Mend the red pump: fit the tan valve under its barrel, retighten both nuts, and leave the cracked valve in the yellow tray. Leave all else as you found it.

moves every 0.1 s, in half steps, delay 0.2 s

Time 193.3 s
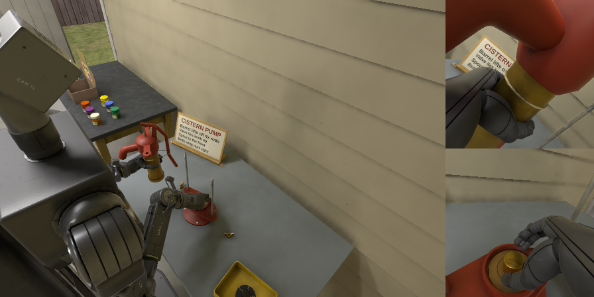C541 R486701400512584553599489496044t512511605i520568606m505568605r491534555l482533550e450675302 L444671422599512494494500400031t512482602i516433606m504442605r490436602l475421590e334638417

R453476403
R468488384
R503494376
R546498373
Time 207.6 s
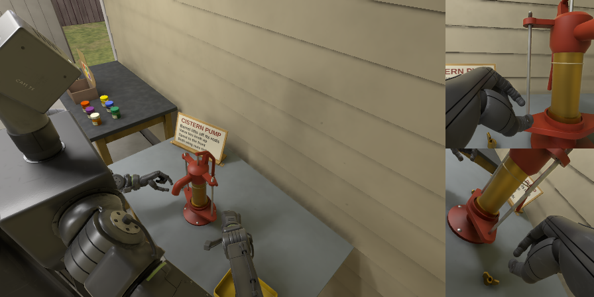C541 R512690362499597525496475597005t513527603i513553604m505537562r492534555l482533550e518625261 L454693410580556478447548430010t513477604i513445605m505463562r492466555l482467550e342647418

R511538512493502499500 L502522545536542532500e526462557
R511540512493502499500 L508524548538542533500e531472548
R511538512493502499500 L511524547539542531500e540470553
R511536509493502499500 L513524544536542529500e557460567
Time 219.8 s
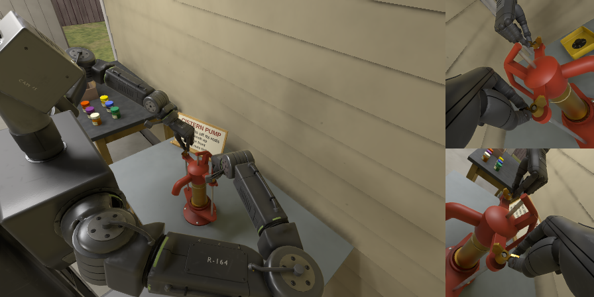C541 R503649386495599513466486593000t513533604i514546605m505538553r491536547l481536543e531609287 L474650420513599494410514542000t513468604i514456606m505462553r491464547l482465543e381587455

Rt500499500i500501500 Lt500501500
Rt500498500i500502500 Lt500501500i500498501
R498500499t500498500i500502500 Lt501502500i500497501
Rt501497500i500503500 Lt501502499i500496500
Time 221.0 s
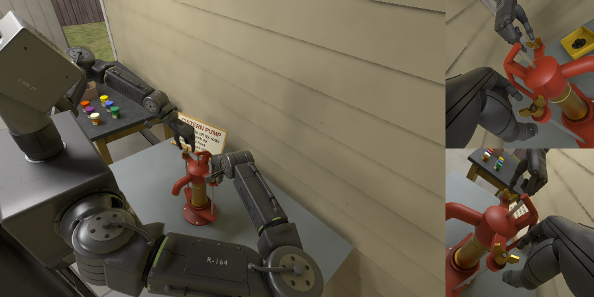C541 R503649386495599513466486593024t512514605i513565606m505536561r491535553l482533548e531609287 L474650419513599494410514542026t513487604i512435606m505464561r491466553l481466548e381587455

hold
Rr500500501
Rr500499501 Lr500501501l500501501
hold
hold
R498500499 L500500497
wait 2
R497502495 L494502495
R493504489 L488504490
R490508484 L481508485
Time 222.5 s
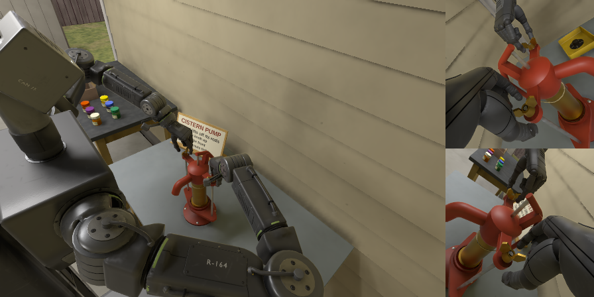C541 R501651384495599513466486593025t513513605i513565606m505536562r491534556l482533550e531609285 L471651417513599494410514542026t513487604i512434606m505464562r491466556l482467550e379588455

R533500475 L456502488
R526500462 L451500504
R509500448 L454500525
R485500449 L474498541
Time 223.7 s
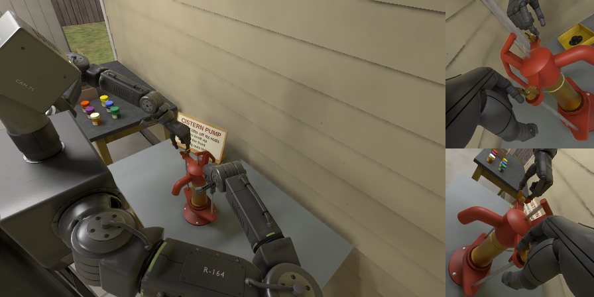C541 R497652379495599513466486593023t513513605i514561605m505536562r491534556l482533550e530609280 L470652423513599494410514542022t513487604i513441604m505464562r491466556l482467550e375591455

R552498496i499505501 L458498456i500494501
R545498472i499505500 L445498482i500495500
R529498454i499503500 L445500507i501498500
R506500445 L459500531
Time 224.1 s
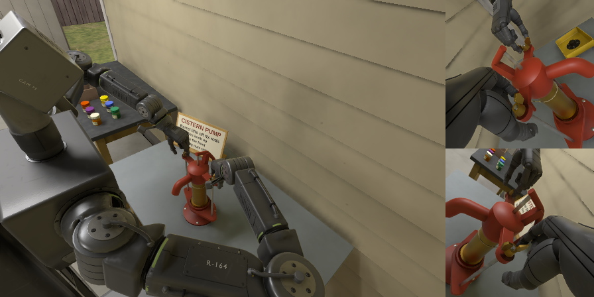C541 R505652382495599513466486593026t513513605i513567606m505536562r491534556l482533550e530609282 L467652415513599494410514541027t513487604i511431605m505464562r491466556l482467550e375590455

R479500447i499497500 L479500548i502505500e464520491
R458500463 L505498551i501507500
R445500489i500493500 L530500545i500508499
R446500516i501493500 L548500526i499508499
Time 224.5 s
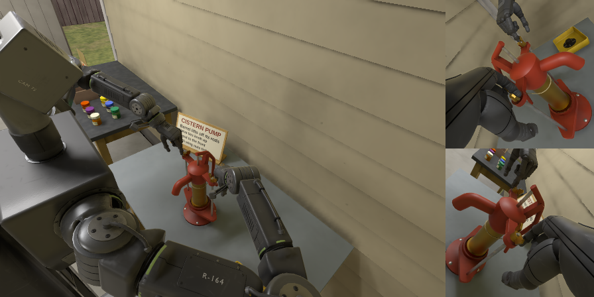C541 R504652374495599513467486593028t513513605i511571605m505536562r491534556l482533550e528608274 L462652421513599494410514542028t513487604i514429606m505464562r491466556l482467550e367593453

R457500540i501495499e514504553 L556500501
R481500552i501498499 L547502477i498501500
R508500553i501501500 L529500454i498497501
R533500539i501503500 L501500444i498495501
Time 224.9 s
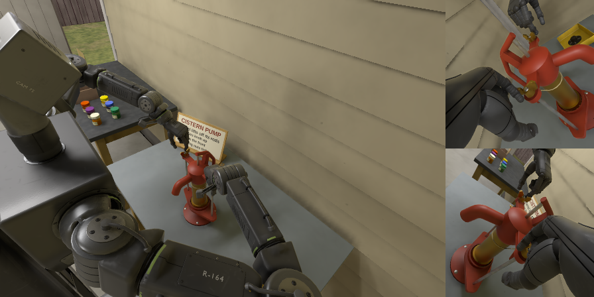C541 R497652379495599513466486593023t513513605i512561605m505536562r491534556l482533550e530609281 L470652423513599494410514542023t513487604i513441604m505464562r491466556l482467550e376591455

R549498516i500504501 L474498446i499495501
R550498492i500505501 L455498464i500495500
R545498467i499505501 L445498489i501496500
R525500450i499503500 L449500515
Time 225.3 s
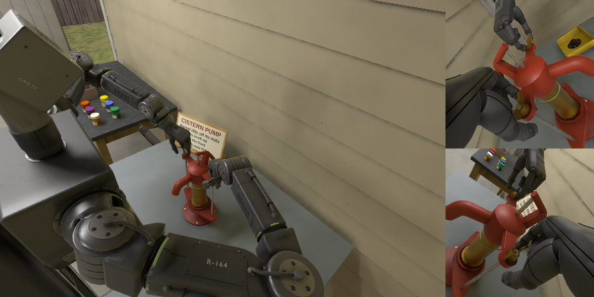C541 R503652383495599513466486593025t513513605i514565605m505536562r491534556l482533550e531609284 L468653415513599494410514541026t513487604i511434605m505464562r491466556l482467550e376591455

R500500443 L464500538i502502500
R473500450i499497499 L487500548i502506500
R454500468i499495500 L514498550i501508500
R447500493i500493500 L535500539i499509500
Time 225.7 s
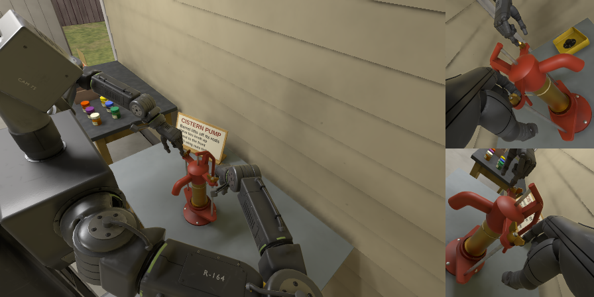C541 R506652376495599513466486593028t513513605i512572605m505536562r491534556l482533550e529608277 L462653419513599494410514542029t513487604i513428605m505464562r491466556l482467550e368592454

R448500520i501493500 L553500520i499507500
R462500541i502496500e514504555 L553500494i498503500e565480512
R486500556 L544502471
R508500550 L524502458i498495500
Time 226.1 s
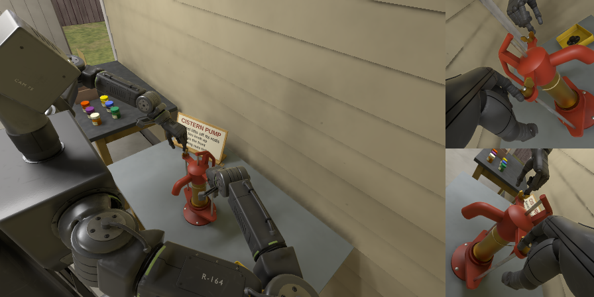C541 R498652375495599513467486593024t513513605i512562605m505536562r491534556l482533550e529609276 L467652424513599494410514542023t513487604i514440605m505464562r491466556l482467550e371592454

R525500533i500504500 L502500456i498492500
R527498514i499507500 L492498462i499489500
Ri498510501 L491498470i499488500
Ri498513501 Li500490500
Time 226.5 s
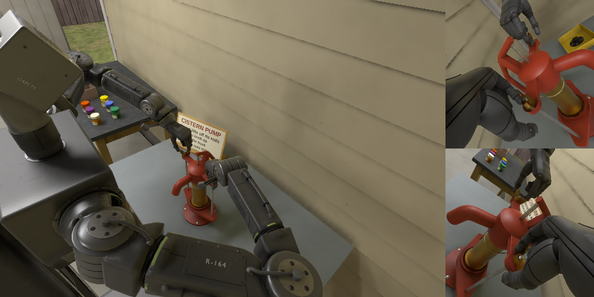C541 R499653384495599512466487593021t513513605i515556604m505536562r491534556l482533550e531609285 L470653420513599494410515541023t513487604i512440605m505464562r491466556l482467550e378590456

Ri496515501 Li501493500
Ri495516501 Li501493500
Ri494517500
R513498500i493518500 Li502493500
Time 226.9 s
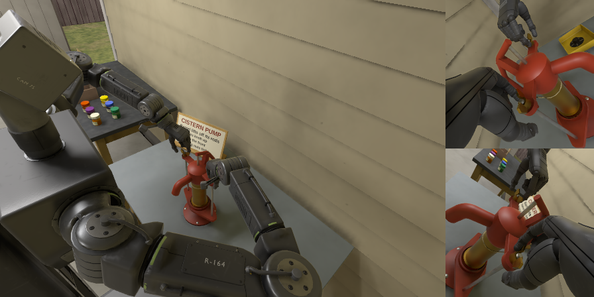C541 R499653383495599512465486593021t513513605i516558605m505536562r491534556l482533550e531609284 L470653419513599494409514540025t513487604i511435605m505464562r491466556l482467550e378590456

R517498495i493518499 L492498481i502493501
R519496492i492519499 L487496481
Ri491520499 L487496481i503493501
Ri491518498 Li504496500
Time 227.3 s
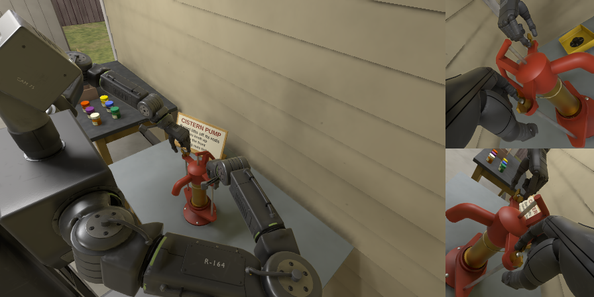C541 R499653383495599512465487593023t513513605i516561605m505536562r491534556l482533550e531609284 L469653419513599494409514539026t513487604i511433605m505464562r491466556l482467550e377590455

Ri490517498 Li504499500
Li505502500
Ri489515498 L498500483i505503500
Ri488514497 Li506505500
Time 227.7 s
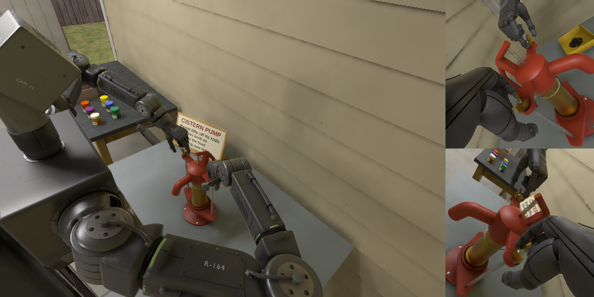C541 R500653382495599512464487593025t513513605i516566606m505536562r491534556l482533550e531609283 L468652418513599494409514540029t513487604i510428605m505464562r491466556l482467550e375590455

Li506507501
R510496503t500495500i489519496 L500502484t500507500i507501501
R502496504t500490500i487525494 L509504486t500510500i508499501
R493498502i486527493 L516504490i508499501
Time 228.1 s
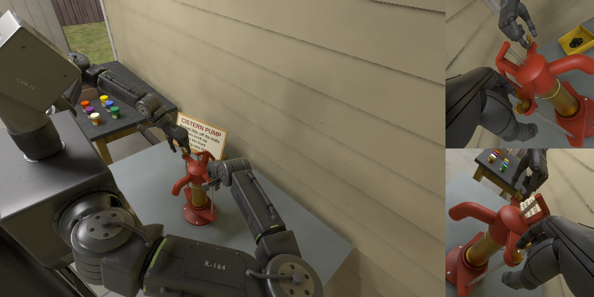C541 R500653382494599512464487592026t513512605i515566605m505536562r491534556l482533550e531609283 L468652418513599494409515539031t513488605i510426605m505464562r491466556l482467550e376590455

R485498496i486525492 L517502504t500505500i508500501
R485496490i489523492 L516498518i502500501
R483492483i500494502 L508494525i497500500
R487484481i503483505 L499484517i495500500
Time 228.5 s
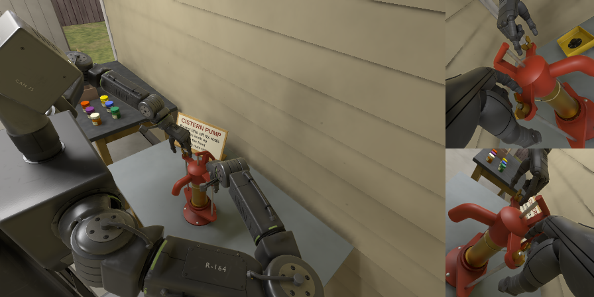C541 R498653381495599513466486593049t512503605i508595600m505536562r491534556l482533550e531609284 L471653418512599494410514541041t513497605i518424606m505464562r491466556l482467550e378590456

R491470485i504482505 L495470509i496500499
R499460489 L496458505e490484497
R508456491502502501500i502496501 L495456509500498500500i499500500e485484496
R520460485504504501500 L491460521498496496500e471494495
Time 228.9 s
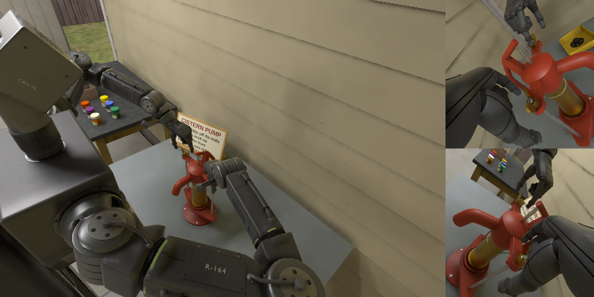C541 R497650379495599513466486593042t513503605i511578605m505536562r491534556l482533550e530608282 L471650421513599494410514542041t513497605i514424605m505464562r491466556l482467550e377590455

R541470471510510503500 L479470545498490490500e449510490
R560478458516514503500i500499500 L470478566497484485500
R573486448517518504500 L463486581494482482500
R580488446517520504500 L462488585494480482500
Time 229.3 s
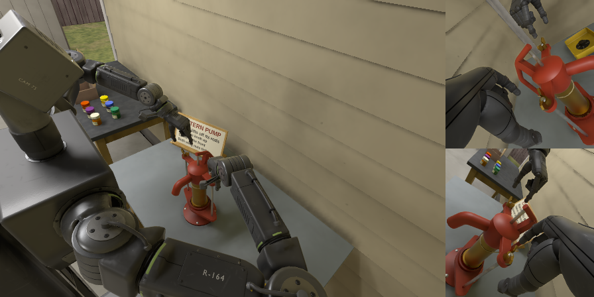C541 R501643377495598517470482594041t513503605i512576605m505536562r491534556l482533550e529606277 L469644426516598494409517538041t513497605i513424606m505464562r491466556l482467550e372588454

R582490446519520505500 L461490589494480482500
R584490447520520504500 L463490591495480481500
R582490446520520504500 L463490591495480481500
R573490451516518503500 L466490580495482483500
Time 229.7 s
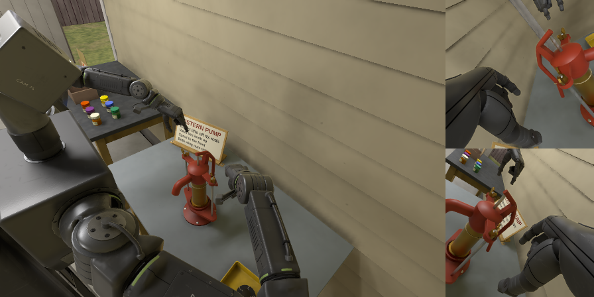C541 R516641367495595529482470594040t513503605i512575605m505536562r491534556l482533550e521604259 L463641442529595492408530526041t513497605i513424606m505464562r491466556l482467550e356595450

R549494465512512502500 L474494554
L486496527499494494500
hold
hold
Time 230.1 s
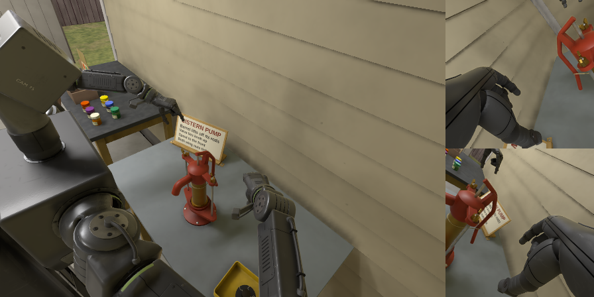C541 R526640361496593537490463592040t513503605i512575605m505536562r491534556l482533550e517603252 L459640452536593493409537518041t513497605i513424606m505464562r491466556l482467550e351598447

hold
hold
hold
hold
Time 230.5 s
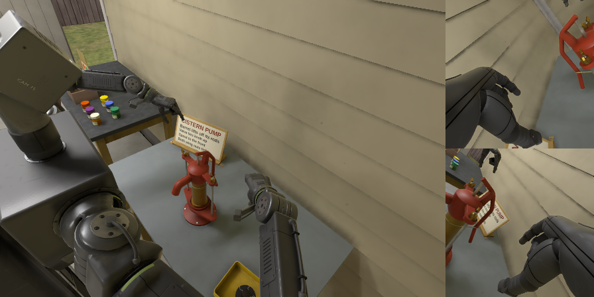C541 R526640361496593537490462592040t513503605i512575605m505536562r491534556l482533550e516603251 L459640453537593493409537518041t513497605i513424606m505464562r491466556l482467550e350598446

hold
hold
hold
hold
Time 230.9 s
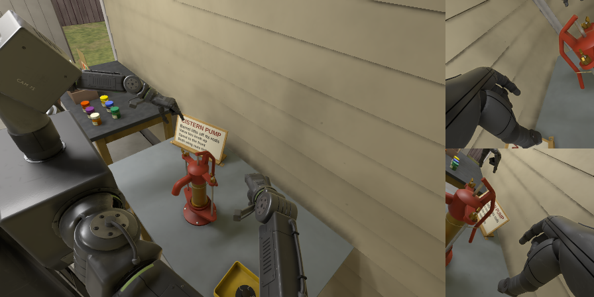C541 R526640361496593537490462592040t513503605i512575605m505536562r491534556l482533550e516603251 L459640453537593493409537518041t513497605i513424606m505464562r491466556l482467550e350598446

hold
hold
hold
hold
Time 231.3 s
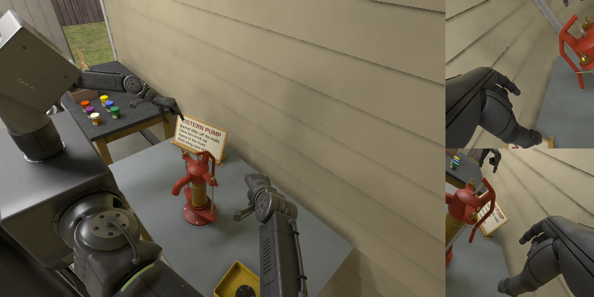C541 R526640361496593537490462592040t513503605i512575605m505536562r491534556l482533550e516603251 L459640453537593493409537518041t513497605i513424606m505464562r491466556l482467550e350598446

done
